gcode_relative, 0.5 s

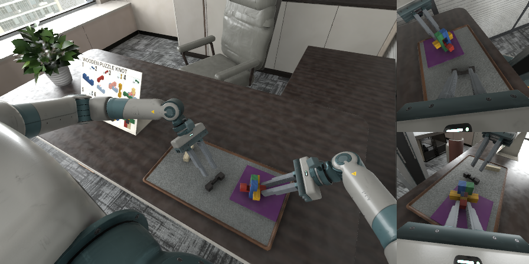R 522 -230 49, -29 72 -63, 93 37 0, 21. L 490 -23 69, -17 -62 -77, -96 27 0, 36. Base. Camera 98 -269 746, 57 40 -72, 51 -86 -8

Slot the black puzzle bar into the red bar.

T1 G91 G1 X0.0 Y0.0 Z0.0 A0.0 B0.0 C0.0 S0.0
T2 G91 G1 X0.0 Y0.0 Z0.0 A0.0 B0.0 C0.0 S69.6
